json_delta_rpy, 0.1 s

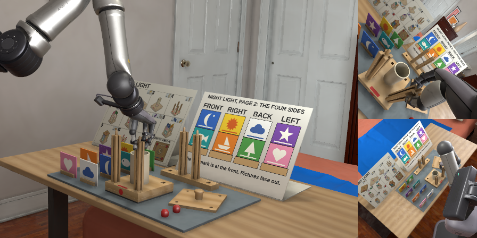R 217 -450 170, -2 2 -100, 92 -39 -2, 20, tips 13 20 105, 20 53 105, 6 52 105, -8 35 49. Base. Camera -1076 -964 526, 94 29 -20, 31 -95 4

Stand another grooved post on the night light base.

{"arm": {"position": {"x": 2.9, "y": -0.9, "z": 12.9}, "grip": 0.44, "thumb": {"thumb_x": 0.0, "thumb_y": -3.8, "thumb_z": 0.0}, "index": {"index_x": -0.1, "index_y": 5.5, "index_z": 0.0}, "middle": {"middle_x": 0.0, "middle_y": 5.6, "middle_z": -0.3}, "ring": {"ring_x": 0.0, "ring_y": -0.5, "ring_z": 2.6}}}
